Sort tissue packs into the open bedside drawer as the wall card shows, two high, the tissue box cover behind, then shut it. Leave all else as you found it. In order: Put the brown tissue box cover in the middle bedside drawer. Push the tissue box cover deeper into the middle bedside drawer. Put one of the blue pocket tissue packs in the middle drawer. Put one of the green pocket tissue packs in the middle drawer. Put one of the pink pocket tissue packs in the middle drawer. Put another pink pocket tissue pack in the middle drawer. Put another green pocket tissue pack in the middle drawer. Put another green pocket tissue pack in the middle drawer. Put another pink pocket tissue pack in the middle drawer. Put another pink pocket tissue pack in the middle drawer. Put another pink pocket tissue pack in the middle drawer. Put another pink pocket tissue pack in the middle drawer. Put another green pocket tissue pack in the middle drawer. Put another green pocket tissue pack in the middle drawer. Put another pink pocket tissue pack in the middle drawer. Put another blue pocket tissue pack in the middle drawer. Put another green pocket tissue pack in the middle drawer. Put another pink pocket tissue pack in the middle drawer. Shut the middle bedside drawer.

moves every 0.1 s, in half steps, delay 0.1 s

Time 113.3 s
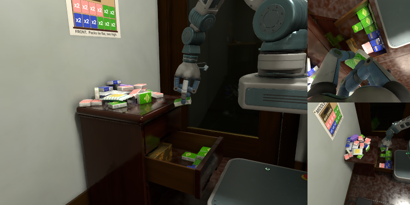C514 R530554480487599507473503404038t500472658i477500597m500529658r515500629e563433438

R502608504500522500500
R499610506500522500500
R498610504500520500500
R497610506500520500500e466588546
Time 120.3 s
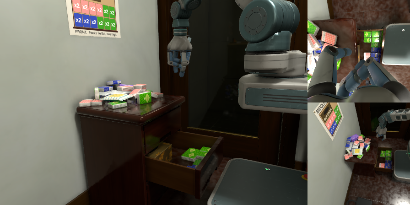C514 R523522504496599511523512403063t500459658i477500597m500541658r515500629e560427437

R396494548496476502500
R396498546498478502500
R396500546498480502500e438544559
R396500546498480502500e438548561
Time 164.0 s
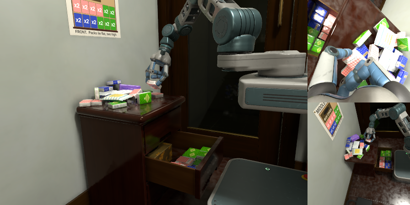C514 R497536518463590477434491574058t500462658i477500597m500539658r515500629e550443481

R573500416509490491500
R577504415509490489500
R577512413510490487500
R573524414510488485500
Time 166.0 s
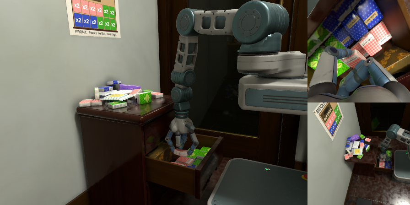C514 R525612477499600500411499545058t500462658i477500597m500539658r515500629e535477464

R496546498
R497532494
R499516494
hold
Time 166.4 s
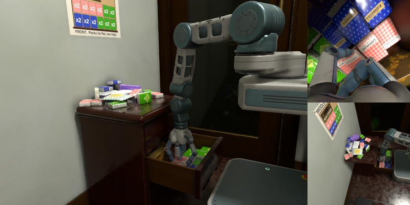C514 R524623476498600500411498545058t500462658i477500597m500539658r515500629e533487466

hold
hold
Rt500488500m500511500
hold
hold
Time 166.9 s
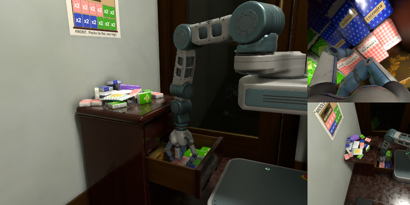C514 R524624476498600501411498545061t500460658i477500597m500540658r515500629e533487466

hold
hold
hold
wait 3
R500492504500502500500
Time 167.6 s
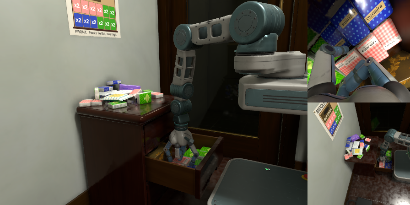C514 R524624476498600501411498545080t500450658i477500597m500550658r515500629e533487466

R503484510500506498500
R506476517498510498500e515482496
R511472526498510498500e522480501
R520478537
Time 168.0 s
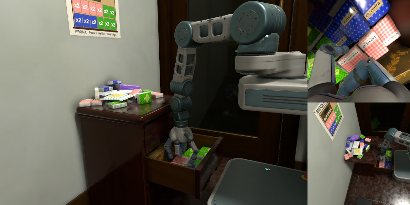C514 R525620479499600500413499550080t500450658i477500597m500550658r515500629e534485466

R525488545500502500500
R524496537
R517496526
R508498513
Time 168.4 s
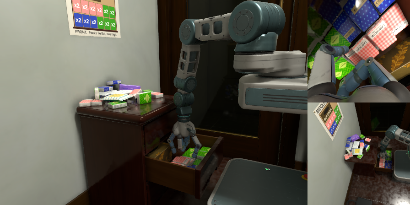C514 R529617486499600500414499551080t500450658i477500597m500550658r515500629e539482470

hold
hold
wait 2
Rt500516501m500491501
Rt500511504m500493503
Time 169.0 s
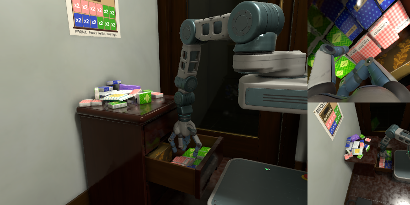C514 R530617488499600500414499551080t500450658i477500597m500550658r515500629e540482471

Rt500511503m500493502
Rt500515501m500493502
Rt500518498m500492501
Rt500519497m500491501
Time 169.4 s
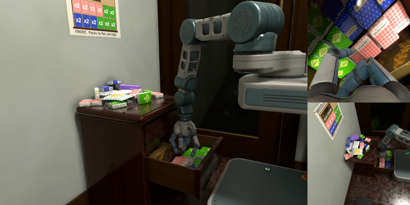C514 R530617487499600500414499551058t500465661i477500597m500542660r515500629e540482471

Rt500512497m500490500
Rm500489499
Rm500488498
Rm500488498
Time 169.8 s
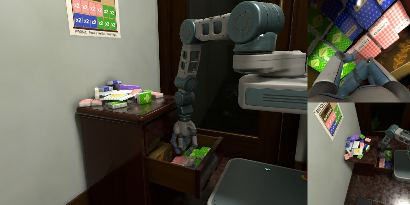C514 R530617487499600500414499551028t500484658i477500597m500531661r515500629e540482471

Rm500489497
Rm500492498
hold
R500504502
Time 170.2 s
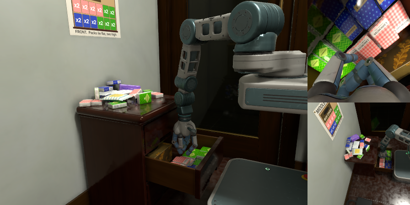C514 R530617487499600500414499551015t500484657i477500597m500518658r515500629e540482471

R500516502
R500528498
R497530494
R490524485
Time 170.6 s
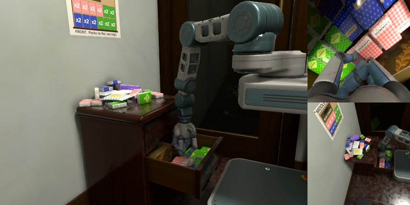C514 R530620488499600500414500551013t500484657i477500597m500516658r515500629e539485472

R482514470
R473504456
R470500448
R470500448e477498457
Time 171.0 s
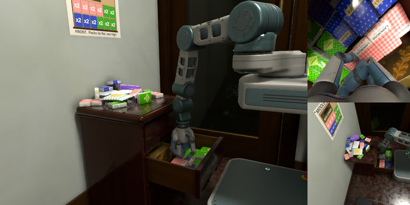C514 R527624482499600500414500551013t500484657i477500597m500516658r515500629e536488469

R475500459e482498464
R483500472e487500474
R492500485e493498489
Re498500496
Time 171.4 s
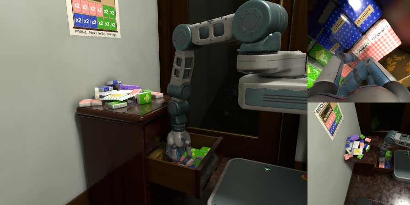C514 R521624473499600500414499551013t500484657i477500597m500516658r515500629e531488461

hold
hold
hold
R502486504
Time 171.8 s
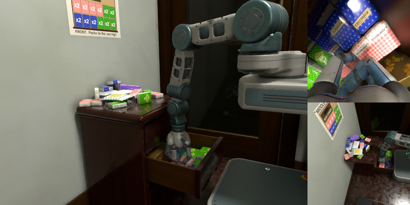C514 R521624472499600500414499551013t500484657i477500597m500516658r515500629e531488461

R505466507
R509438505500502500500
R514418502500504500500
R519402496500506500500
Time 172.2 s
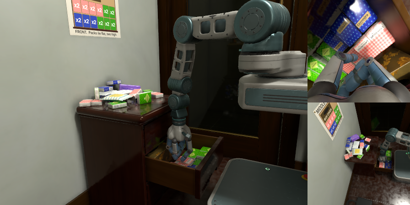C514 R522614473499600500414499552013t500484657i477500597m500516658r515500629e533481461

R521398490498508498500e530402471
R517394492498508498500e532406466
R513394493500508498500
R508394497500508500500
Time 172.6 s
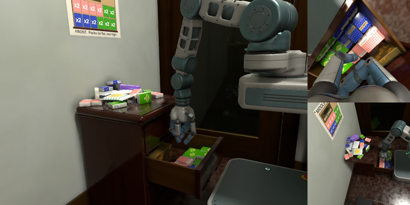C514 R526593472499600500417499556013t500484657i477500597m500516658r515500629e539461456

R506394499498508500500
R504392502498508498500e540418450
R502392502498508498500
R500392502498508500500
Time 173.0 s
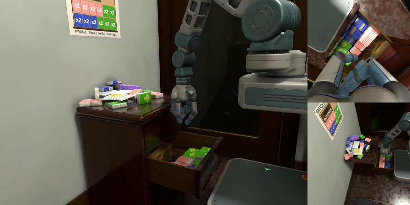C514 R527570471499600501421499561013t500484657i477500597m500516658r515500629e546442447

R495392507498508500500
R484396512498510498500
R471400521500510498500
R454412533500510500500
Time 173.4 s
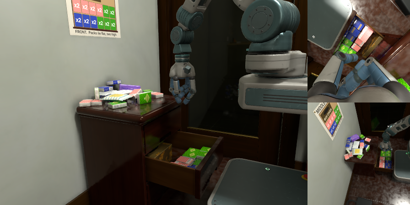C514 R525548473499600500425499566013t500484657i477500597m500516658r515500629e554429436

R440424543498510500500
R425444551498512500500
R417460556500510500500
R412478560500510500500e446534546
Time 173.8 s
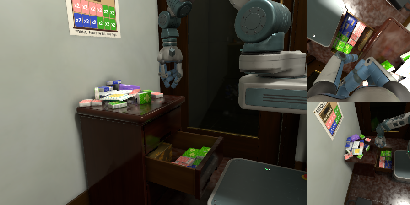C514 R512533482499600500430499571013t500484657i477500597m500516658r515500629e552427436

R410490562500508500500
R412498558500508500500
R417500554500508502500
R437500541
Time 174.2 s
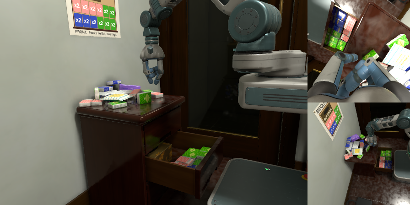C514 R494531494501600500435500576013t500484657i477500597m500516658r515500629e540434446

R460500527500502502500
R482500514
hold
R500500500
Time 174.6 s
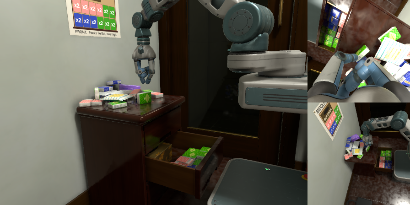C514 R487531499500600499436501577013t500484657i477500597m500516658r515500629e534438453

hold
R500500500
Rt500489499m500507500
hold
Rt500488499m500507499
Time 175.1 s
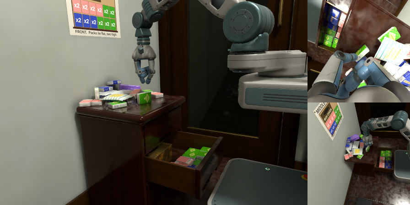C514 R487531499500600500436500577020t500480657i477500597m500518658r515500629e534438453

Rt500483500m500507499
Rt500485501m500507499
Rm500508500
Rm500510501
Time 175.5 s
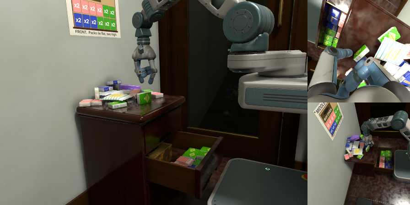C514 R487531499500600500436500577046t500461657i477500597m500527657r515500629e534438453

Rm500511501
Rm500511500
hold
Rm500504500
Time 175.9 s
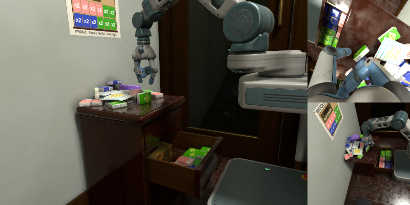C514 R487531499500600500436500577060t500459657i477500597m500538657r515500629e534438453

hold
hold
R498514500
R496530500502502500500
R494550499
